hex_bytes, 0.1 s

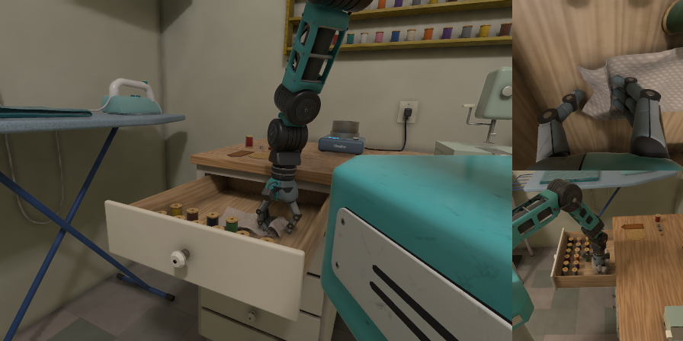R 67 285 599, -3 100 1, -91 -3 42, 41, tips 0 -28 122, 19 26 123, 0 28 123, -19 29 123. Camera 936, 1 24 97, 100 -4 0

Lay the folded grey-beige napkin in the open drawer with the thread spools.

8008008008008008009188008008008008008008007E3804800800800
